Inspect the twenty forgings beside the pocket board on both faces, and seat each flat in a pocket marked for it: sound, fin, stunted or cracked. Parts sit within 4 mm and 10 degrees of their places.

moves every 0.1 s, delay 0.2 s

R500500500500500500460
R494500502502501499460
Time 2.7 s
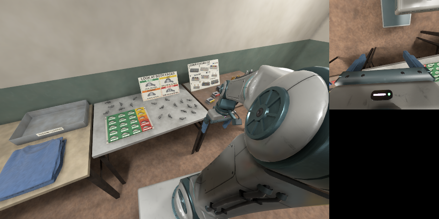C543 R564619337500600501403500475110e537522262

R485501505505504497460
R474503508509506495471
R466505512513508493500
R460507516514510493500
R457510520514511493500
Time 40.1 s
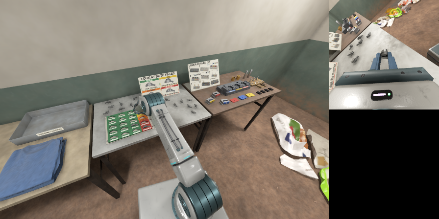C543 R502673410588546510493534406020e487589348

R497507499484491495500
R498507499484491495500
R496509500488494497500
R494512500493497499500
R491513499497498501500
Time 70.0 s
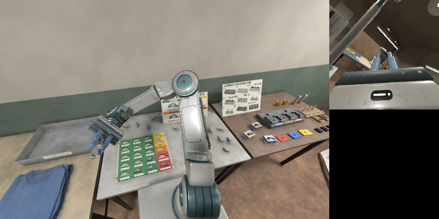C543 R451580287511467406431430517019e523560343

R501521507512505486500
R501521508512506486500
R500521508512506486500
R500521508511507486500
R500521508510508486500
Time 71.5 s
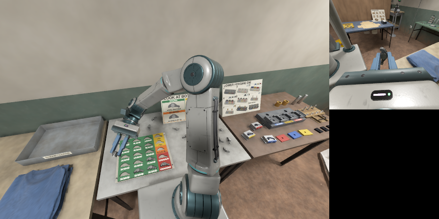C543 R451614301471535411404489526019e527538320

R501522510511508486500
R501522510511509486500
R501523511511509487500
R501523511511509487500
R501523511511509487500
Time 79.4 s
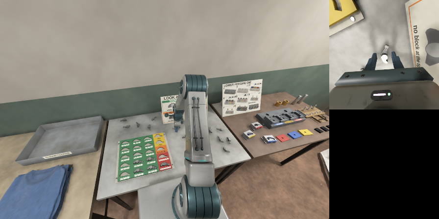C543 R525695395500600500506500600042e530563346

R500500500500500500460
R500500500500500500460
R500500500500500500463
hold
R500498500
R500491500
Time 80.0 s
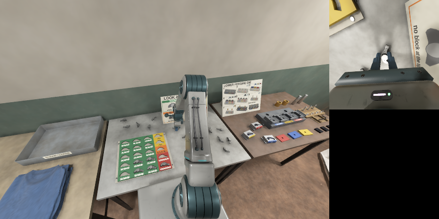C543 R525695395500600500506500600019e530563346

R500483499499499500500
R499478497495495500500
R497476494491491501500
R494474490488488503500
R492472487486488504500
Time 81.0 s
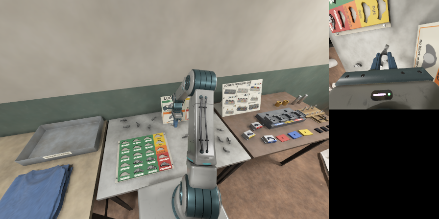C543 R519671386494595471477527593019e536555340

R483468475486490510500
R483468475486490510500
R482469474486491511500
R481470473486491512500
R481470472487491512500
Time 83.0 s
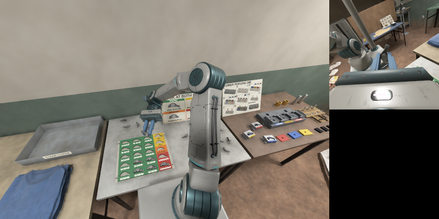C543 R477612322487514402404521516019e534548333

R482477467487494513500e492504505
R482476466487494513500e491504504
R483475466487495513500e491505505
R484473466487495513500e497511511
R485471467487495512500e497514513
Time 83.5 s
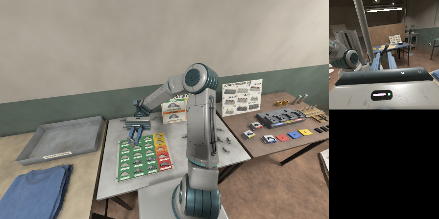C543 R467600303499488401400499501019e530551336

R487472470487496511500e498517515
R488474473488497510500e496516514
R491479480491498507500e493511509
R494485485493499505500
R497493492
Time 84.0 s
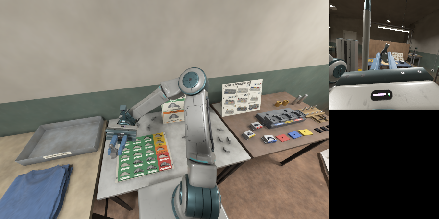C543 R460585287512467406403477496019e527558342

R499498498
hold
hold
R499508500503500503500
R497516499507499507500
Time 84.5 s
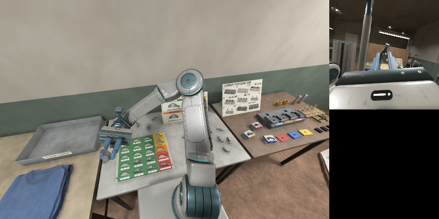C543 R459582284513463408403474496019e526559343

R495524499510499510500
R494530498512499512500
R495533499513498513500
R495534500514497513500
R495533500514497513500
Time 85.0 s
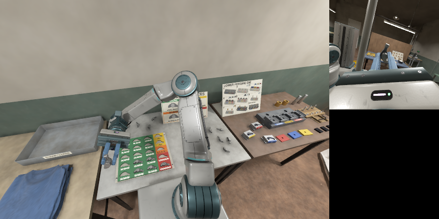C543 R456596283520483404410458488019e520562345

R494532500514496513500
R495532501514496513500
R495532502513496513500e490504501
R495532503513495512500e491504501
R495532503513494512500
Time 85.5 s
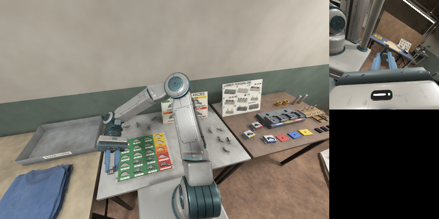C543 R453614284528514405424443469019e514564345

R494531503514494512500
R494530504514495513500
R495530506513495513500
R495531507513494512500
R494531507513493512500
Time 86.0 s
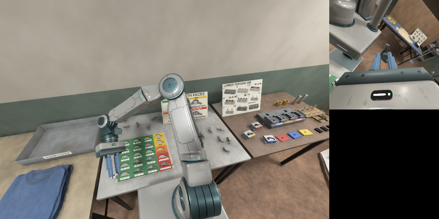C543 R450631286531543415443437447019e509564344

R494530508513493512500
R494529509514494512500e495497496
R494528510514494512500
R494528510513493512500
R494528511513492512500
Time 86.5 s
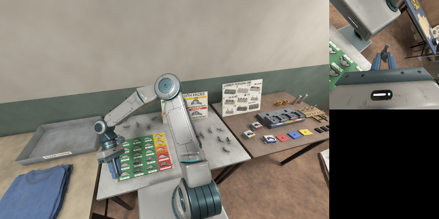C543 R447648291528569433464443426019e505562342

R494528512513492512500
R493528513513493512500
R493527513513493511500
R493527513513492511500
R493526514514491511500
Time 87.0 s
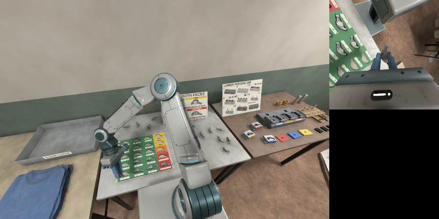C543 R443663297519587455487457411019e502560338

R494526514514491510500
R494525513513491510500e488496491
R495524513513491509500e486496490
R496524512514490508500e481494484
R496523510514490507500e476493479
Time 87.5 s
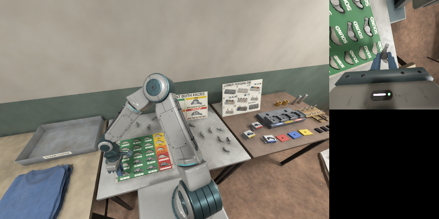C543 R440678305507598481510480402019e495558334

R497520507512492505500e476494479
R499516504510493503500e478497482
R501513502506496501500e484501489
R500510501
R500506500
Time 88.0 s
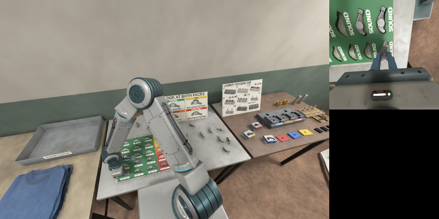C543 R438688308500600501524501403019e484556325

hold
hold
hold
hold
R499504500
R498508500
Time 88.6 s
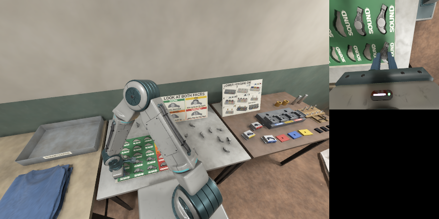C543 R438690308500600501524501403019e482557325

R498508500
R500505500
R501502500
hold
hold
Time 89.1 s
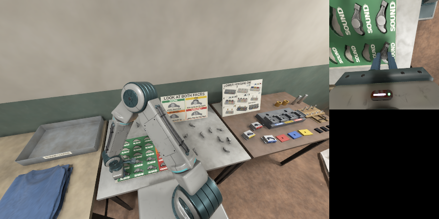C543 R438693308500600501524501403019e480559325

R500500500500500500523
hold
hold
hold
R500496500
R500488500
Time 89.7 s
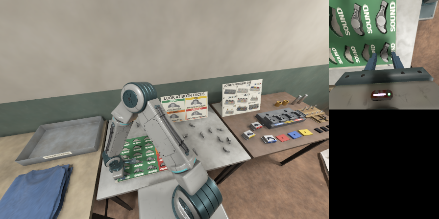C543 R438693308500600501524501403042e480559325

R501482505501504501500
R501479515502511501500
R501481525503516501500
R502485535504518502500
R502489541504519502500
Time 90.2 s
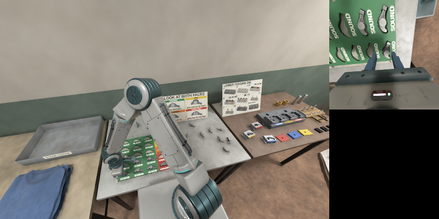C543 R438685312499600503514503401042e486553323

R502492544504519502500
R502494546504518503500
R503495546504518503500e511501509
R503496547504518503500
R503498548504518504500
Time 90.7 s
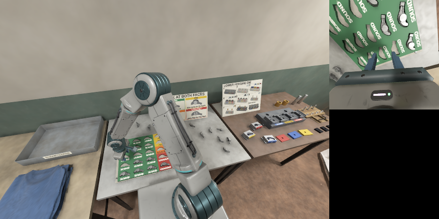C543 R439680335497599511478510403042e493551326

R502498548504518504500
R502498548503518504500
R503499548503518505500
R503500548504518505500
R502500547504518505500
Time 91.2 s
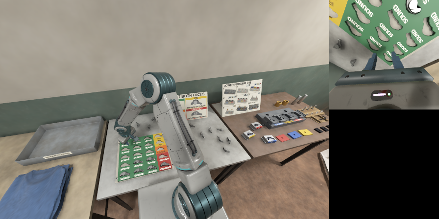C543 R440679362495598518446513417042e496554331

R502501547503518505500
R503502547503518506500e504515514
R503504546503517506500
R503505544504517506500
R502507542504517507500
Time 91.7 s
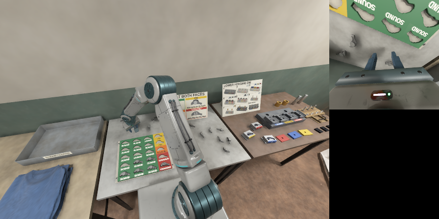C543 R442679387493596526420510441042e497562338

R501509536503516507500
R502511528502514505500
R501511518502511504500
R500509509502508504500
R500506504
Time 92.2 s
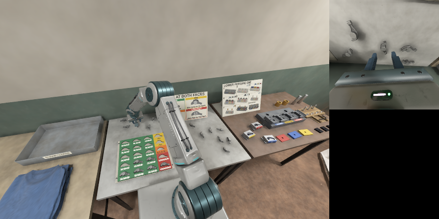C543 R443684406491594532406502467042e495570343

hold
R501500500500501500500
hold
R500500500
hold
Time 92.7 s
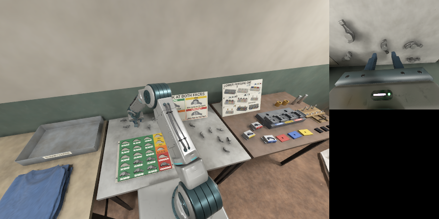C543 R443686408490593534404500473042e493571343

hold
R499506498507500502500
R499512497514500504500
R498513495514500504500
R500510496511500503500
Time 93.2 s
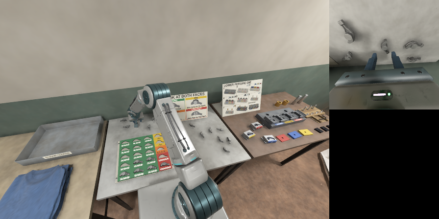C543 R442689408488591541404500473042e483570336

R502508499510500503500e432525448
R500505501511500503500e438535449
R498503502511500503500e452537457
R500503503510500502500
R501502502506500501500
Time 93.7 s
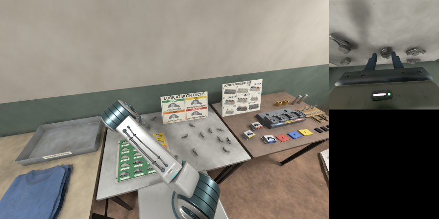C543 R442693407483579558404499472042e453583312

hold
R501501500501501500500
hold
hold
hold
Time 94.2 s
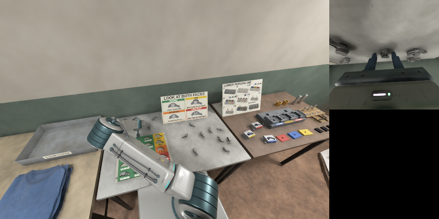C543 R442694407481575564404500472042e447589307

hold
R500500500500500500476
hold
hold
hold
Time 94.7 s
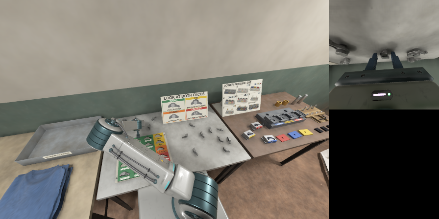C543 R442694407482575564404500473020e447589307

hold
R500494500
R500486500
R503482498497499496500
R509481495493498491500
R516482493491497487500
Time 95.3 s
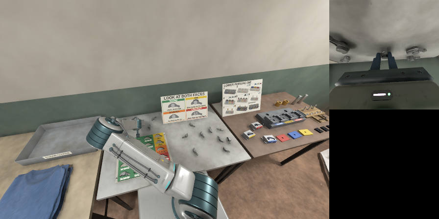C543 R442691407482575564404501472020e451582308

R521485491490496485500
R523486491490495485500
R526487491490495485500
R529490488489496485500
R529492486487496486500
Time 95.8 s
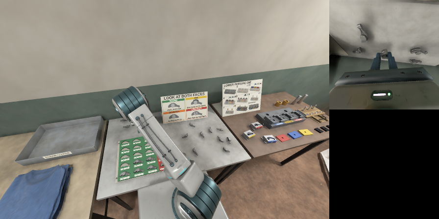C543 R452682403499587550408519465020e481561327

R530494486487495486500
R532495487487495486500
R532497486487495486500
R532497486487496486500
R532498486486496486500
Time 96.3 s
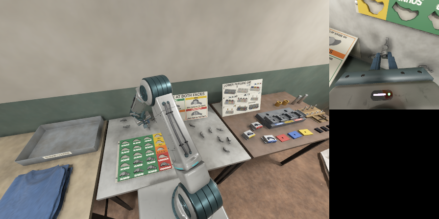C543 R469678396520593531419534451020e496558334

R532498486486496487500
R532499487486496487500
R532498487486496488500
R532499487486496488500
R532500487486496488500
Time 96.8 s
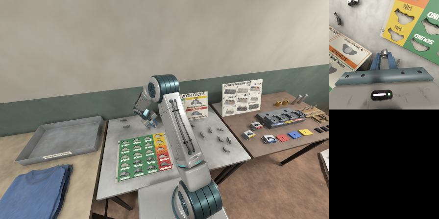C543 R486677389542590510433538436020e501560338

R531500487485496488500
R531500487485496488500
R531501487485496489500
R531503487485497489500
R530503488484497489500
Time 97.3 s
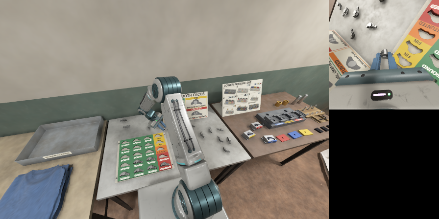C543 R504677382561579491447531421020e503565343

R529504488484497490500
R528505489484498490500
R527506489484498490500
R524509490484498490500e502527515
R520512492484498490500
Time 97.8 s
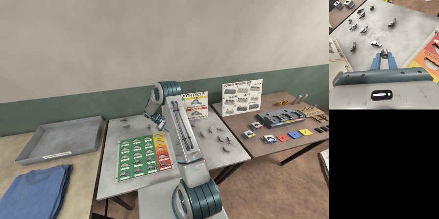C543 R519680375575560473456516412020e504575349

R512515495487499492500
R502516498492500495500
R494514502497500499500
R489512505500499502500
R486511506503499507500
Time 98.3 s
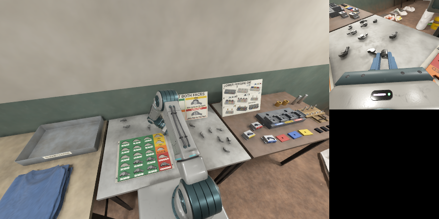C543 R526687372583542463458501409020e503589355

R485512506505500511500
R488512506507500514500
R491510505508500516500
R493506503508500518500
R496504502508500518500
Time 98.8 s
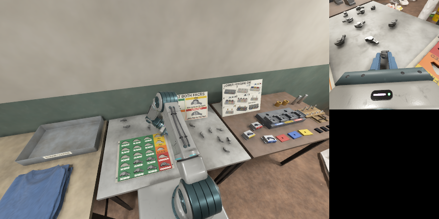C543 R519694376574559467459501409020e505586354

R497502502508500518500
R497502501508501518500
R498501500507501517500
R499500500506500515500
R499500500505500510500
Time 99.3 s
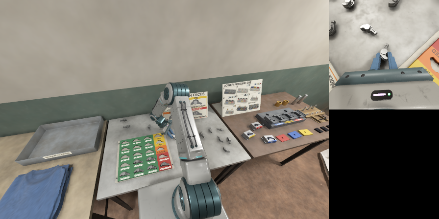C543 R517695377550583478458501409020e518572351

hold
hold
hold
R501500500500500501522
R501500500502500506500
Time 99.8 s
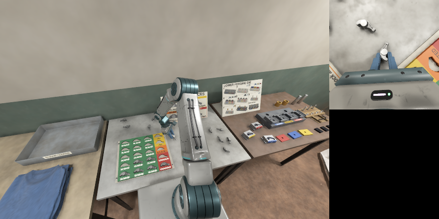C543 R517695377540590482458501409020e522569349

R502500500505500511500
R503500499507500514500
R501500499507500516500
R500499500507500516500
R501499500507501516500
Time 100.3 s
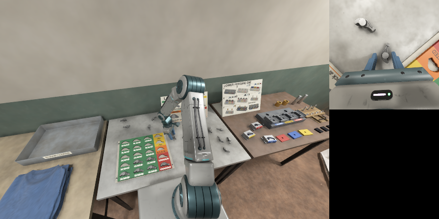C543 R517695377525596490458501409042e531563346

R500499500506501514500
R500499500505500510500
R500500500503500505500
R500500500501500502500
hold
